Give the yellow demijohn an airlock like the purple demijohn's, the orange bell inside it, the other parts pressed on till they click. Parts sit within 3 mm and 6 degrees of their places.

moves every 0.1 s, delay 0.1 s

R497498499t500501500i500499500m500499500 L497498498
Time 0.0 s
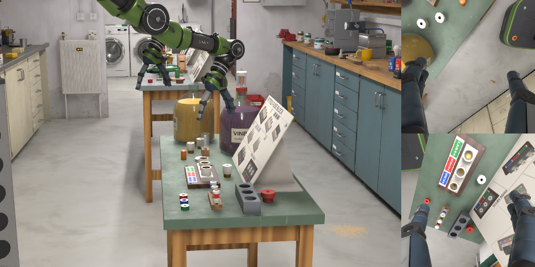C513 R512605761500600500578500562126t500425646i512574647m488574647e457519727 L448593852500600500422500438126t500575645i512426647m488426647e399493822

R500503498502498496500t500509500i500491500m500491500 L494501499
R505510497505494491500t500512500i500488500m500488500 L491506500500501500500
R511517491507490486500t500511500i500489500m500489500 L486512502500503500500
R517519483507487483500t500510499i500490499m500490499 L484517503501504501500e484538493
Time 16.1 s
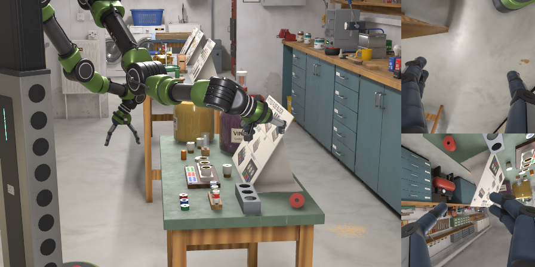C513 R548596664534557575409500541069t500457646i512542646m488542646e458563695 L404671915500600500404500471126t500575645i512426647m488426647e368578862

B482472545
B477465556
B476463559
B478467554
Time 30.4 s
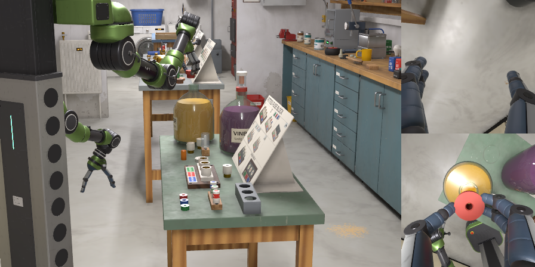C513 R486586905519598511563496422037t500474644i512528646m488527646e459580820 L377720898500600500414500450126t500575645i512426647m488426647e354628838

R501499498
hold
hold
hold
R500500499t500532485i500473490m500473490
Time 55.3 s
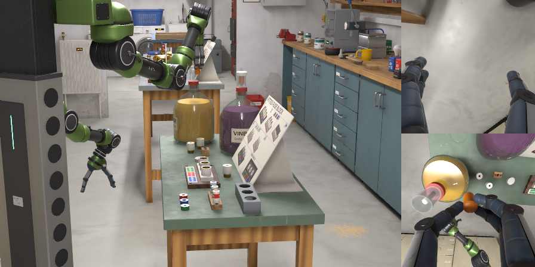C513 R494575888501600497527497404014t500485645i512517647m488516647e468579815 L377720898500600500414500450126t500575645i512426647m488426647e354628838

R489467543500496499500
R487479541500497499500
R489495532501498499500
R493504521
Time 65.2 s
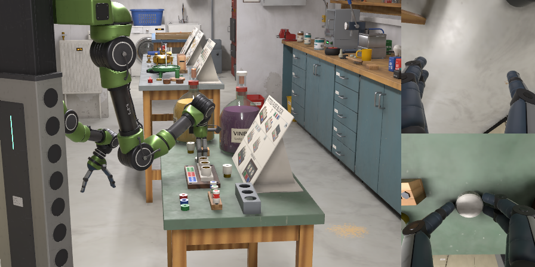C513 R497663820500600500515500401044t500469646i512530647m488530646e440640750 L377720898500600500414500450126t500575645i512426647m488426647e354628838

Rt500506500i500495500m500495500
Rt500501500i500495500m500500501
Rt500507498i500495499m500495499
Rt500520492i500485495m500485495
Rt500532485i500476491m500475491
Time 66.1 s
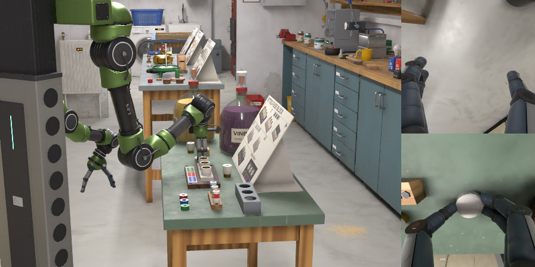C513 R497662820500600500515500401035t500475644i512527647m488527646e440640751 L377720898500600500414500450126t500575645i512426647m488426647e354628838

R497461518499498500500
R495456529499497500500
R494454537
R492453543500497501500
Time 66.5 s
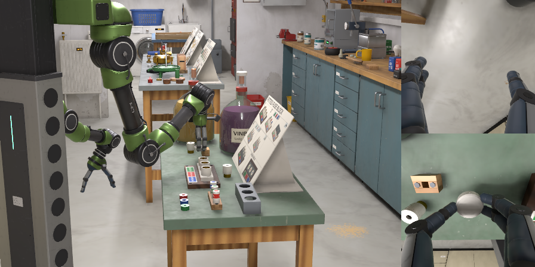C513 R497650826500600499517499401035t500475644i512527647m488527646e446638757 L377720898500600500414500450126t500575645i512426647m488426647e354628838

R491453545
R490454546500498500500
R489455546500498500500
R488455546500498500500
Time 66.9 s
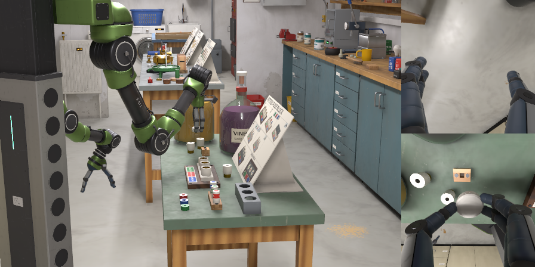C513 R494634841500600499520499402035t500475644i512527647m488527646e454631772 L377720898500600500414500450126t500575645i512426647m488426647e354628838

R487455546500498500500
R487454545500498500500
R486453544
R486452543501498500500
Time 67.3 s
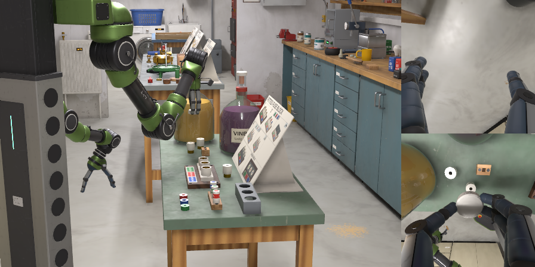C513 R490618858500600498522498402035t500475644i512527647m488527646e458620788 L377720898500600500414500450126t500575645i512426647m488426647e354628838

R485452542
R485451541501498500500
R485450539500498500500
R486448537500498500500
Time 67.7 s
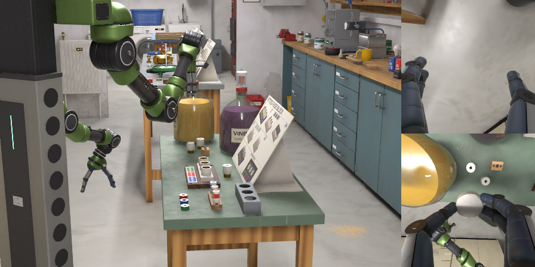C513 R485602873500600498524499403035t500475644i512527647m488527646e460606803 L377720898500600500414500450126t500575645i512426647m488426647e354628838

R487447536500498499500
R491446535500498499500
R495446535500497500500
R504448537500497500500
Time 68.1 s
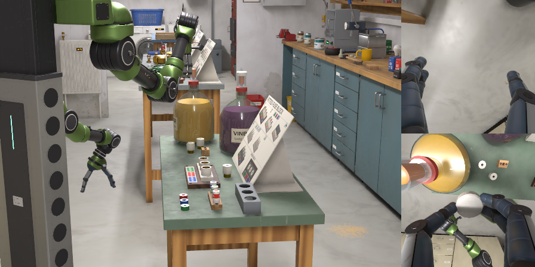C513 R480584886500600497527497404035t500475644i512527647m488527646e460589815 L377720898500600500414500450126t500575645i512426647m488426647e354628838

R513454538500497500500t500531487i500471489m500471489
R521467537
R524481533501498499500
R520496524501498499500
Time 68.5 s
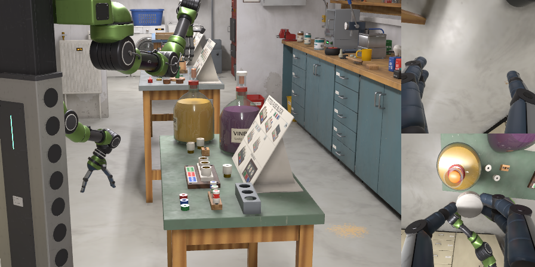C513 R484567901500600496530496405035t500475644i512527646m488527646e462560823 L377720898500600500414500450126t500575645i512426647m488426647e354628838

R514506515
R507508507
R503505502
hold
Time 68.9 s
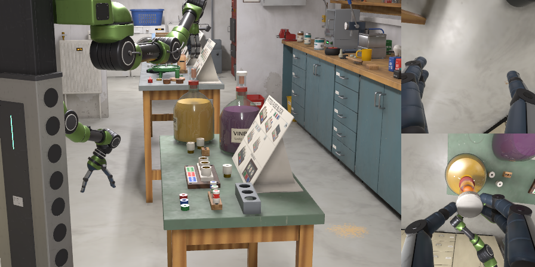C513 R489568907501600496532496405035t500475644i512527646m488527646e463554824 L377720898500600500414500450126t500575645i512426647m488426647e354628838

hold
hold
hold
hold
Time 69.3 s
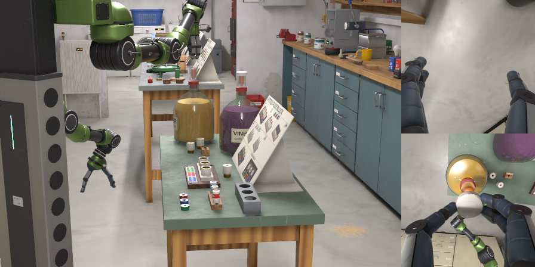C513 R489568907501600497532497405035t500475644i512527646m488527646e463554823 L377720898500600500414500450126t500575645i512426647m488426647e354628838

hold
R500500497
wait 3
R499501499t500532485i500473490m500473490
R499510499499499500500
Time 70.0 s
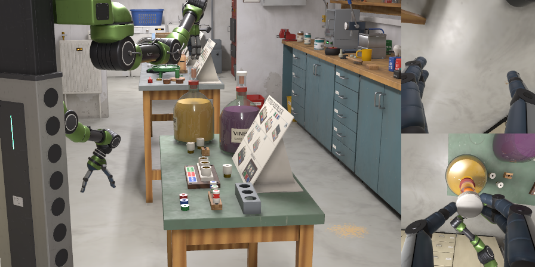C513 R489569907501600497532497405035t500475644i512527646m488527646e463555823 L377720898500600500414500450126t500575645i512426647m488426647e354628838

R500520500498499500500
R500524499
R500522499499500500500
R500516498
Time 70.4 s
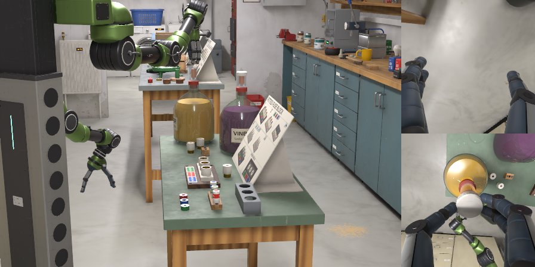C513 R490575907501600495532495405035t500475644i512527647m488527646e463557823 L377720898500600500414500450126t500575645i512426647m488426647e354628838

R500511498
R499508498
R499507499
R499508499
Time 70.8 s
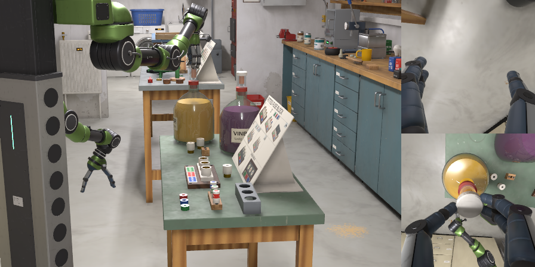C513 R490579907501600495532495405035t500475644i512527647m488527646e463561823 L377720898500600500414500450126t500575645i512426647m488426647e354628838

R500509499
R500508498
R500509498
R500509498
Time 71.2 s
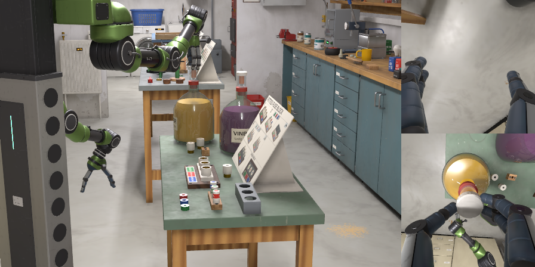C513 R489581907501600496532495405035t500475644i512527646m488527646e463563823 L377720898500600500414500450126t500575645i512426647m488426647e354628838

hold
R500509499
hold
hold
hold
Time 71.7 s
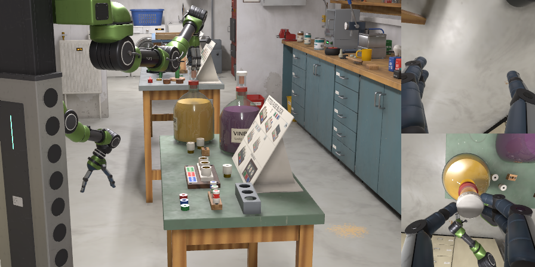C513 R489581908501600496532495405035t500476644i512527646m488528646e463563823 L377720898500600500414500450126t500575645i512426647m488426647e354628838

hold
R500509498
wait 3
R500508498
R500506498
R500504499
R500502499
R500501499
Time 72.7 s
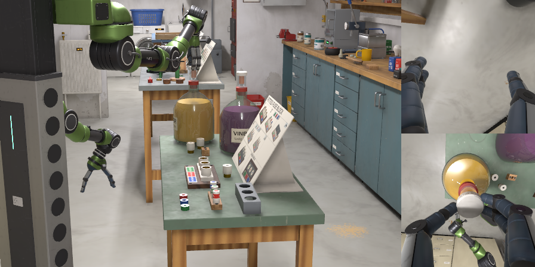C513 R489581908501600495532495405035t500476644i512527646m488528646e463563823 L377720898500600500414500450126t500575645i512426647m488426647e354628838

R500499498
hold
R500499498
hold
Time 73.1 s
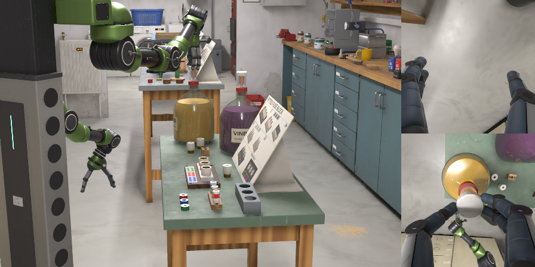C513 R490581908501600495532495405035t500476644i512527646m488528646e463562823 L377720898500600500414500450126t500575645i512426647m488426647e354628838

hold
R500500499t500517494i500485496m500485496
Rt500501500i500499500m500499500
Rt500499500i500501500m500501500
R500498498t500497500i500502500m500502500
R500489498t500497500i500503500m500503500
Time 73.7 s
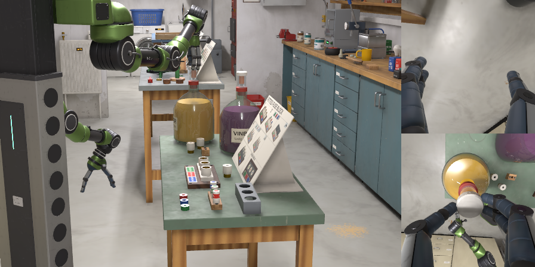C513 R490581908501600495532495405038t500474644i512529647m488530647e463562823 L377720898500600500414500450126t500575645i512426647m488426647e354628838

R499478497t500491501i500507500m500507500
R496465492500500500500t500485501i500512500m500513500
R493456485m500510500
R491454479
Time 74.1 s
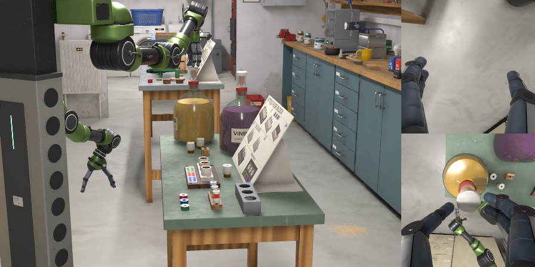C513 R489575907501600495532495405053t500466645i512535647m488536647e463558823 L377720898500600500414500450126t500575645i512426647m488426647e354628838

R491456477
R493464480
R495472485
R497483491
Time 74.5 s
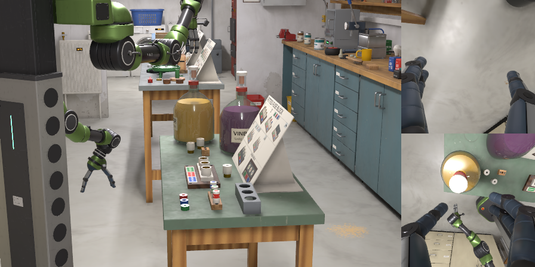C513 R487560900501600495532495405067t500458645i512542647m488542647e463555823 L377720898500600500414500450126t500575645i512426647m488426647e354628838

hold
hold
hold
hold
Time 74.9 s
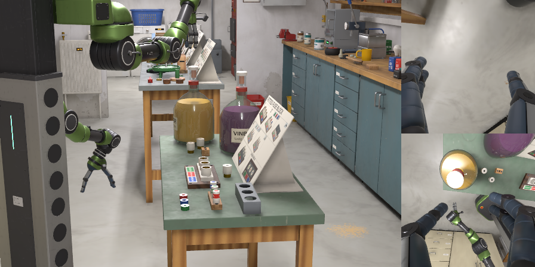C513 R486556898501600495532495405068t500457645i512542647m488542647e464554823 L377720898500600500414500450126t500575645i512426647m488426647e354628838

hold
hold
hold
hold
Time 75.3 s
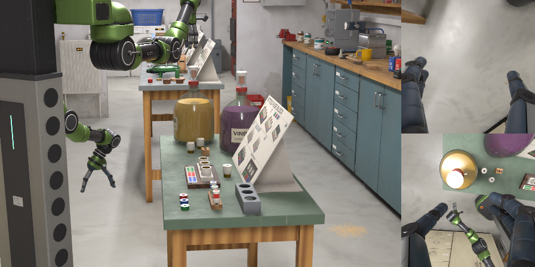C513 R486556898501600495532495405068t500457645i512542647m488542647e464554823 L377720898500600500414500450126t500575645i512426647m488426647e354628838

hold
hold
hold
hold
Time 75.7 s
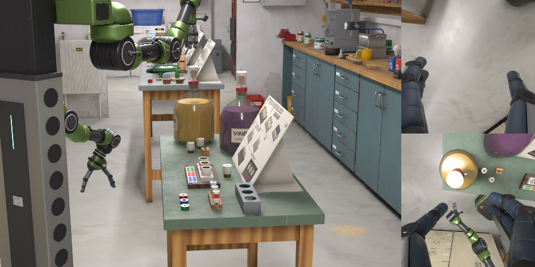C513 R486556898501600495532495405068t500457645i512542647m488542647e464554823 L377720898500600500414500450126t500575645i512426647m488426647e354628838

done
